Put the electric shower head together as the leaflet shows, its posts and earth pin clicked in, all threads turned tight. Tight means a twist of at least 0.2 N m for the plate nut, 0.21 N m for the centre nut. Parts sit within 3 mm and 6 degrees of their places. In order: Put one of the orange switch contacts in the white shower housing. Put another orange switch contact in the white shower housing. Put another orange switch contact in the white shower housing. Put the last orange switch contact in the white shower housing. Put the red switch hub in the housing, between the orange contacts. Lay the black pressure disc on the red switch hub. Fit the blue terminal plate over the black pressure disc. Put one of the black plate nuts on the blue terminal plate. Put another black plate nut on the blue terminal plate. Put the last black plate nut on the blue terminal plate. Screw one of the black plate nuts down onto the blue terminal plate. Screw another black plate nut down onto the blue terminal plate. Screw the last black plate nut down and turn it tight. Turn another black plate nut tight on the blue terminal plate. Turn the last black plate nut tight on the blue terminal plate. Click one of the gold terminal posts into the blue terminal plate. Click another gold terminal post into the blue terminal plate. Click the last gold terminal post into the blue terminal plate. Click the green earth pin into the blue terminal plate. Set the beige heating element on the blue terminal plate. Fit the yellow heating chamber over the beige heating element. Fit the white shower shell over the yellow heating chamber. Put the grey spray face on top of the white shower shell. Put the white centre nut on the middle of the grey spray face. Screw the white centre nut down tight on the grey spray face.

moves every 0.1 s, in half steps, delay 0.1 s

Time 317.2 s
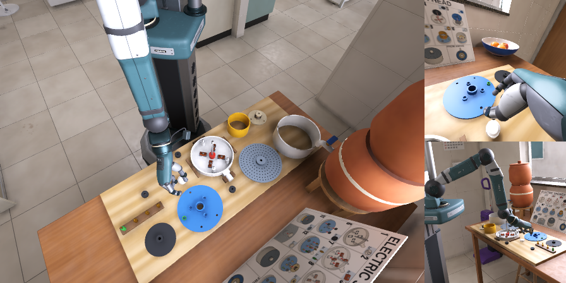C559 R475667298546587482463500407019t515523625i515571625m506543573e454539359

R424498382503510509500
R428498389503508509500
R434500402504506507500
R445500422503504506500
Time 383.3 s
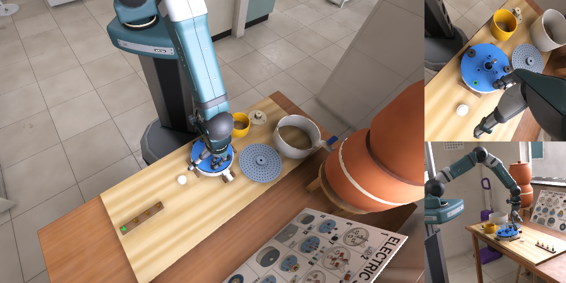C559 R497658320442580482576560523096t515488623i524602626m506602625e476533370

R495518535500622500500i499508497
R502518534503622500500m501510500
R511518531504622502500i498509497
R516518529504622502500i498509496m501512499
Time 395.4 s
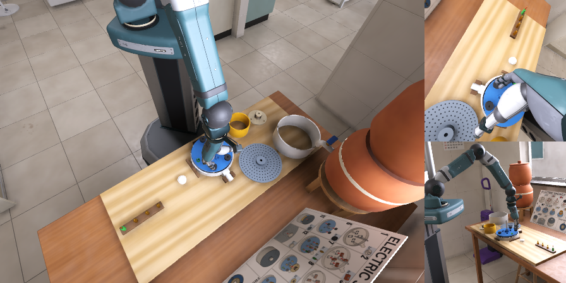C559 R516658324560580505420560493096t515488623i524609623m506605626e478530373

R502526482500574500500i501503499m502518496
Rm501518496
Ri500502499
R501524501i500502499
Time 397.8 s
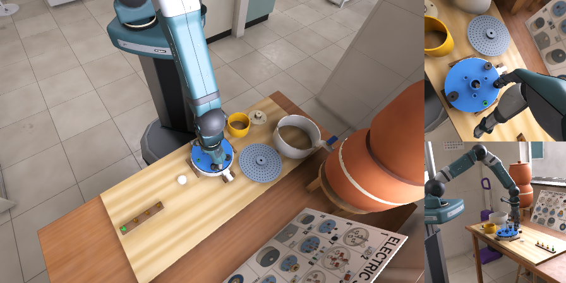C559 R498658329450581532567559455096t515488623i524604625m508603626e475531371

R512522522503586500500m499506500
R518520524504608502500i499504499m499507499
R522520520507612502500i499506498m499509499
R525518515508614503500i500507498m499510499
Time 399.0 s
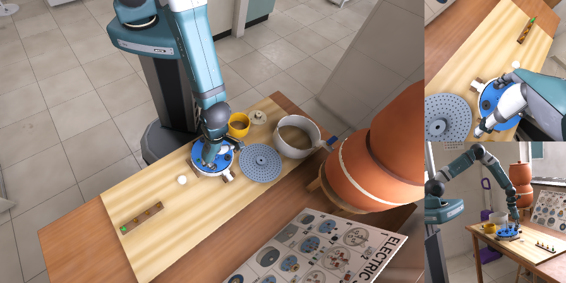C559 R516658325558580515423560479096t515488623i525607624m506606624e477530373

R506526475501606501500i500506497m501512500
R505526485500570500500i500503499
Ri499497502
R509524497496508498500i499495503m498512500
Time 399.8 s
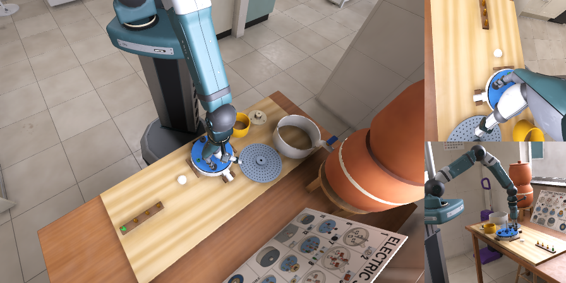C559 R515658321557581488421558520096t515488623i523602625m508606625e478531373

R508508500
R510494504494496497500m495512499
R508492517496458496500
R504496527496418496500m496506499
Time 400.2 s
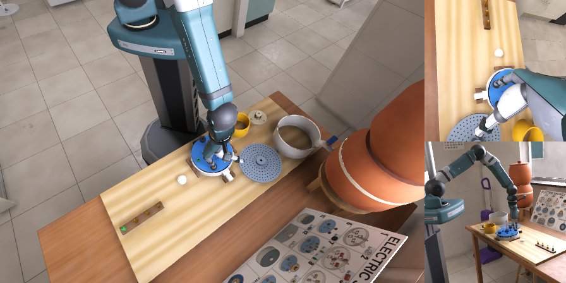C559 R517657322559581495420559509096t515487623i523602626m505615626e478530374

R499498531497398497500m498501499
R498500530499394499500m500499499
R497498528499392499500m502495500
R492496527500390500500m503492501
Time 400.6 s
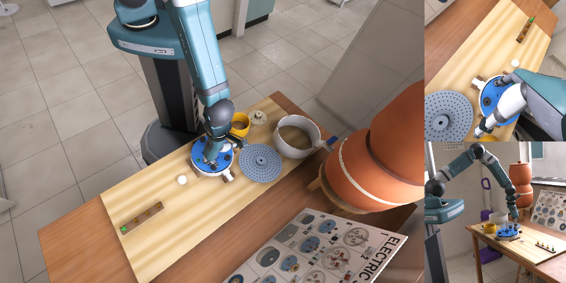C559 R516656330548580537437560451096t515488623i523602626m504614625e477528375

R490498524500390500500
R487500518500392500500m501495500
R486498514500390500500m501498500
R484498510500390500500
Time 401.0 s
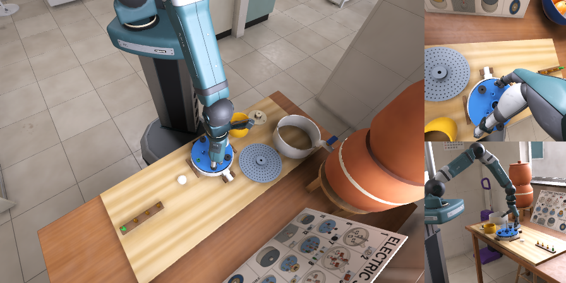C559 R512656335507580560491560421096t515488623i523602626m506606625e477528374

R486500505500390500500
R487500501500390500500
R489500494500388500500
R492500491500388500500
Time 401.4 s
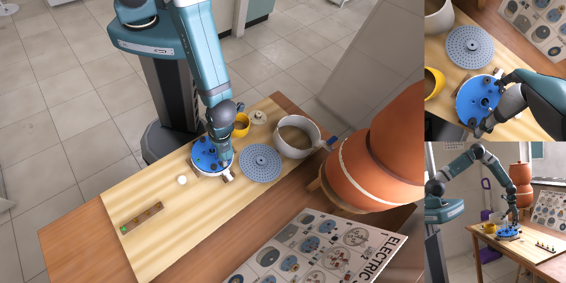C559 R508655335462580546551560438096t515488623i523602626m507607626e478529374

R493502487500386500500
R499502484500386500500
R505502482500386500500
R509502480500386500500
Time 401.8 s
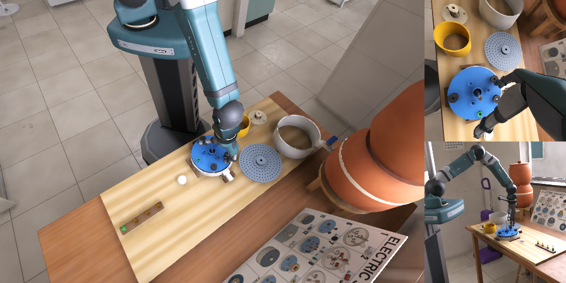C559 R507656330440580503580560495096t515488623i523602626m507607626e481531375

R515502481500386500500
R520502481500386500500
R524502482500386500500
R527502485500386500500
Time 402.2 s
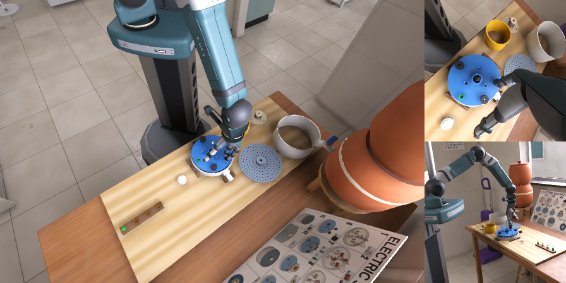C559 R511656324457580458557560556096t515488623i523602626m507607626e483532376

R531504489500386500500
R530504494500392500500
R520502498500432500500
R508500500500474500500
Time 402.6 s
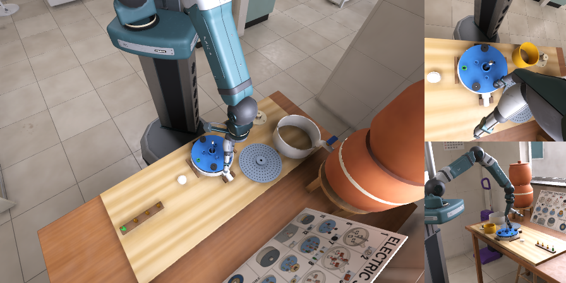C559 R518657322495580440507560580096t515488623i523602626m507606626e485533377

hold
hold
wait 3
R497512497
R494522497500508500500
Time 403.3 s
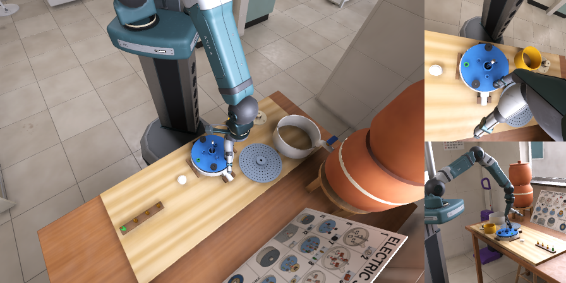C559 R519657322496580440506560580096t515488623i523602626m507606626e485533377

R484520498500548500500
R473516504500592500500m500505500
R469516511499616499500i501506498m500507500
R470516515499620499500i501507498m500508500
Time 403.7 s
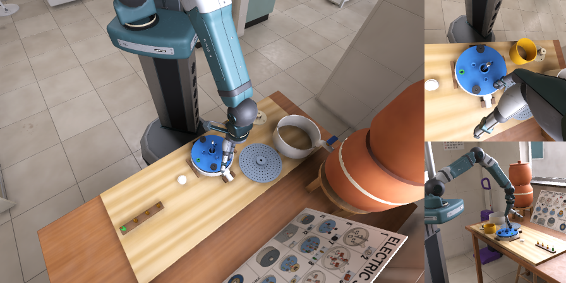C559 R514658323470580448538560570096t515488623i523601626m506601625e485534376

R474516522499622499500i501508497m500509499
R480518528500622500500i501508497m499510499
R485518531500622500500i500508497m499510499
R494518534500622500500i500509497m499511499
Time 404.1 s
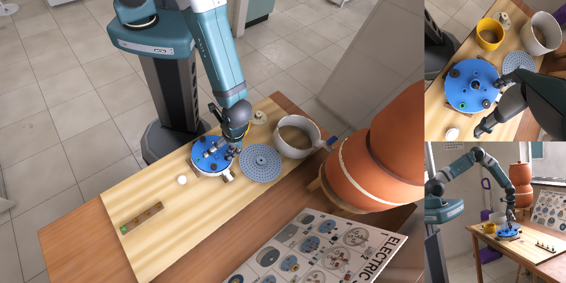C559 R509658330441580488578560516096t515488623i524602625m507603625e483532375

R501518533501620501500i500510497m499511499
R508518531504620502500i499511496m499512499
R515518527504622502500m499513499
R521516525504622502500i499512495
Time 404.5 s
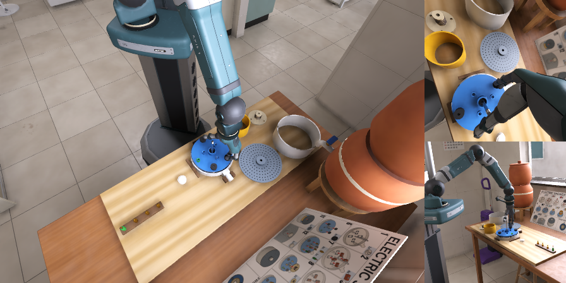C559 R511658339454581536564559450096t515488623i524602626m507602625e482530376

R526518519504622502500i499512495m498515498
R529518513506620503500i500511496
R531518506507622502500m499516497
R531518501508620503500m500516497
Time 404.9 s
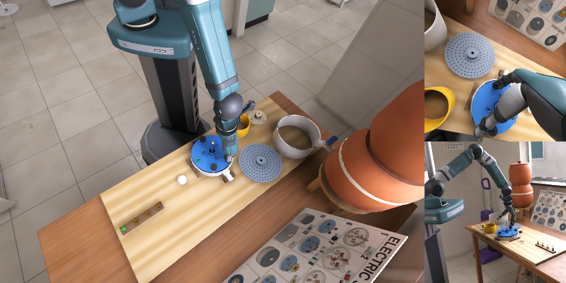C559 R519658342499582558504558419096t515488623i523607624m505603626e482528378

R530518494508620503500i501507497m501516497
R529520487506620503500m501516497
R524520482504620502500i502505498m502516497
R520522478504620502500m503516497
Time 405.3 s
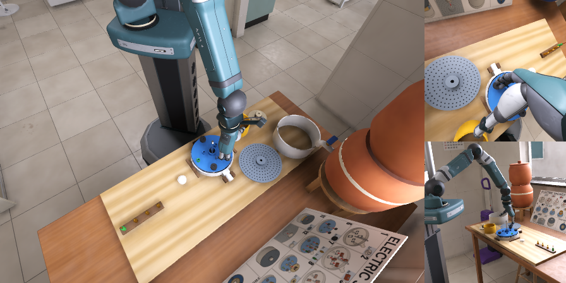C559 R527657339545580540442560445096t515488623i523609623m504605625e484529379

R515522472504620502500i502504498m503516497
R508522470501614501500i501502499
R503522480500574500500i501500500
Ri500496502m502516497
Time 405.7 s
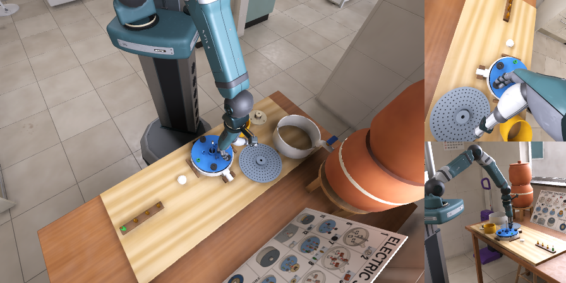C559 R529657332559580496420560506096t515488623i524609622m506606625e486531379

Ri499494502
Ri499493502
R503518500i499493502m502517497
R503506500i500501500
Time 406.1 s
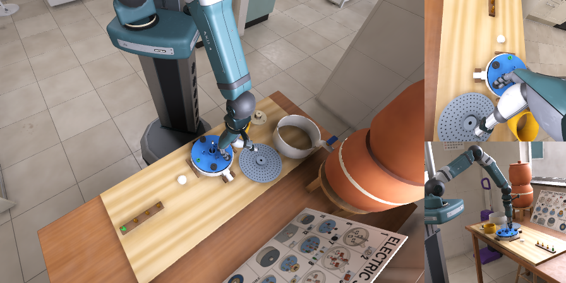C559 R529658331559581494420559511096t515488623i524602625m507605625e486531378

R503494500497492497500i500504500
R501494513497452497500
R495500527497408497500
R489504532497386497500m501506498
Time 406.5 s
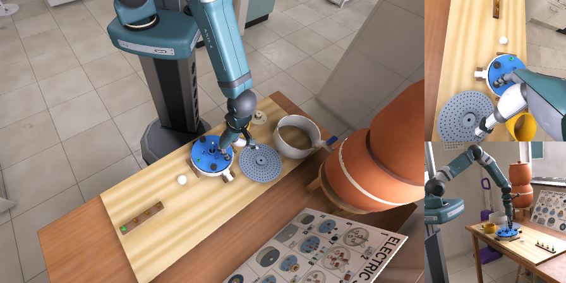C559 R530656333559580507420560492096t515488623i524606624m508616624e485529379

R482504531499380499500m500504499
R477504525499380499500m500502499
R473504521499380499500m500500499
R470504515500380500500m501499500
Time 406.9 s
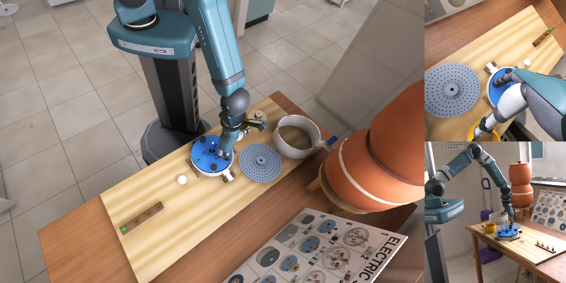C559 R525656341535580549454560435096t515488623i524606624m507614624e483527379

R467502509500380500500m501498500
R465502501500380500500m500498500
R465502492500380500500m500497500
R468500487500380500500m499496501
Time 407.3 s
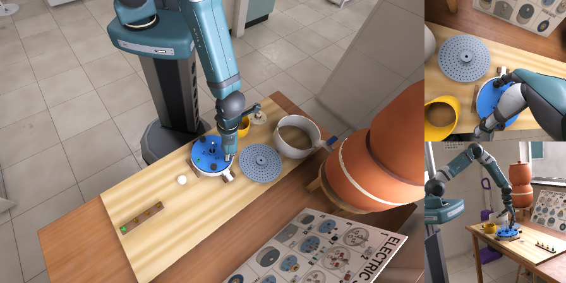C559 R516656342485580558521560423096t515488623i524606624m507611624e482528377

R472500482500382500500m499496501
R477500475500382500500
R482502470500380500500m500498500
R489500466500380500500
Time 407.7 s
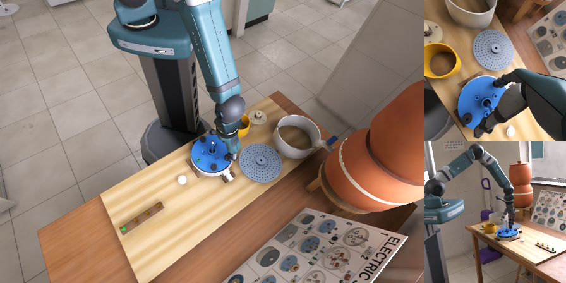C559 R509656337446580526572560465096t515488623i524606624m506607625e482530376

R498500466501382501500
R505500468500382500500
R512500469500382500500
R518500472500380500500
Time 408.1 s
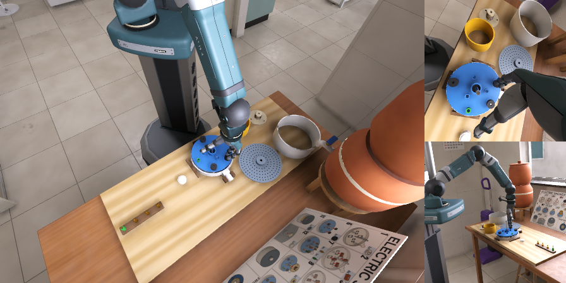C559 R509657328445580475573560532096t515488623i524606624m506606625e483532376

R525500477500380500500
R529500481500382500500
R529502489500390500500
R518514496500430500500
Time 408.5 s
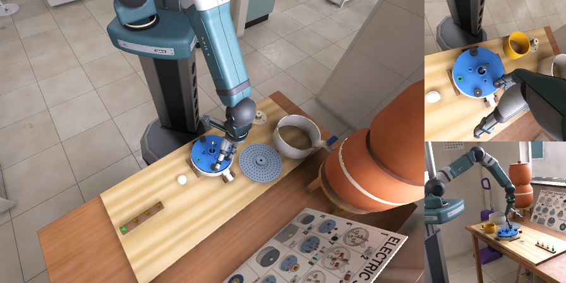C559 R516657322483580442523560577096t515488623i524606624m506606625e485533376

R506524500500480500500
R489522503500542500500
R474520505499592499500m500503500
R469518508499616499500i500504499m500505500
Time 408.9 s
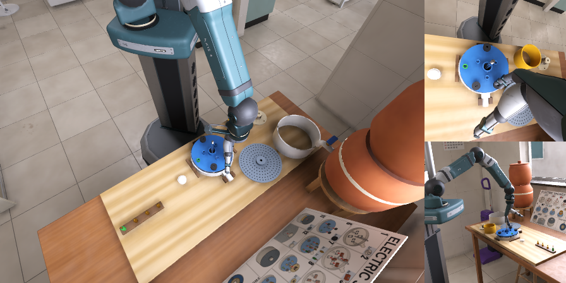C559 R516658323482580443522560577096t515488623i524602625m506602625e485534376

R470518515499622499500i500505498m500506500
R473518521499622499500i499506498m500506500
R478518526499624499500m500507500
R485518531499624499500i499507497m500508500
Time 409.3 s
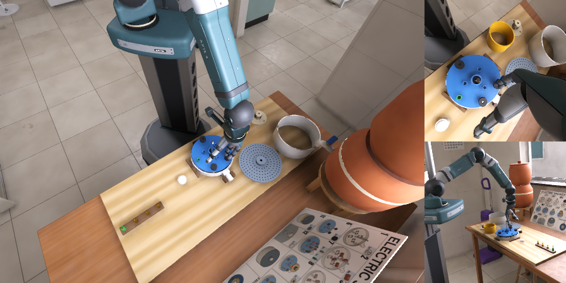C559 R510658328445580475573560533096t515488623i524602626m507603625e484533375

R494518531500622500500i499508497m500509500
R501518533501622501500
R506518530503624500500i498510496m499511500
R513518529504624502500
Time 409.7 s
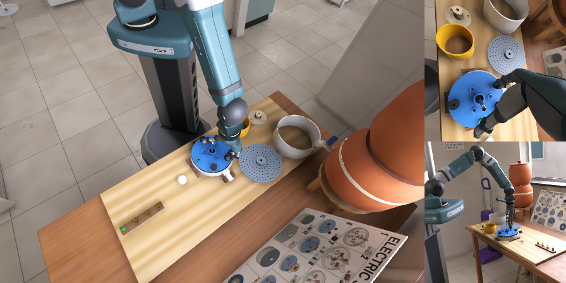C559 R510658337447581524573559465096t515488623i525602626m507602626e482530376

R519518523506622503500i498511496m499513499
R524518519506622503500i499510496m498514499
R528518515506624503500m498515498
R530518508507624502500i500510496m499516498
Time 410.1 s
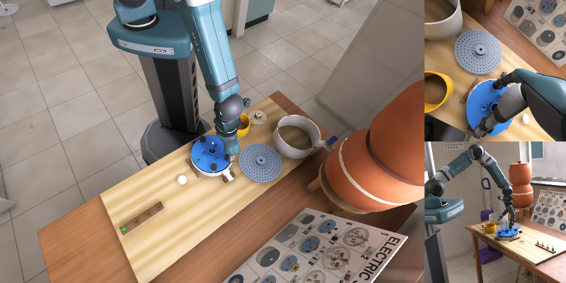C559 R517658342486582556522558421096t515488623i523605624m506602626e482529377

R530518499507624502500i501509496m499517497
R530518494508622503500
R529520487508622503500i502507497m500518496
R524520482506622503500i501502499m501519496
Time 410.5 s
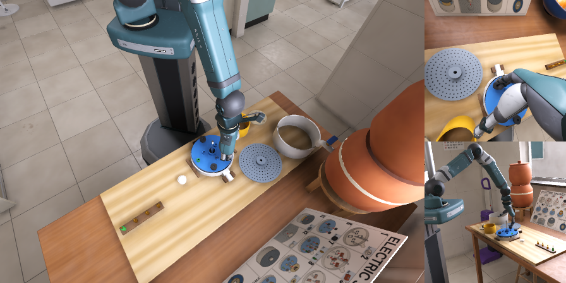C559 R525658340535580548455560433096t515488623i523610622m505602626e484529378

R520520478504622502500i501500500
R513520473501622501500i501498501m501520496
R506520472500614500500i500498501m501520496
R505520482500574500500i500497501m501521496
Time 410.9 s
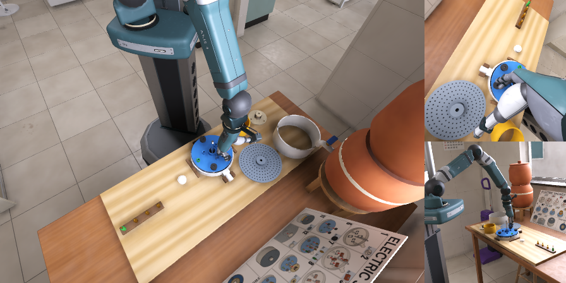C559 R529658333560580506420560492096t515488623i525610623m506603625e485531378

hold
Ri500497501m501521495
Ri499496502m501522495
R501518501i499495502
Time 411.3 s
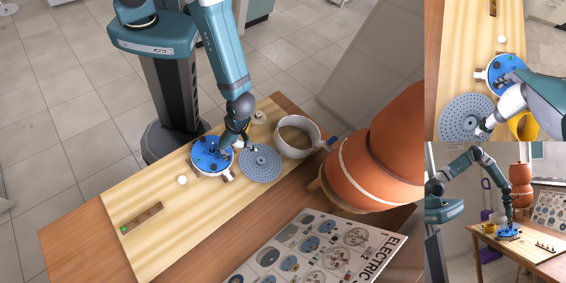C559 R529658331559581495420559510096t515488623i525610623m507604625e486531378

R501506501i498494502
R501494501497494497500m500523495
R500494514497454497500
R495500527497410497500i500504499
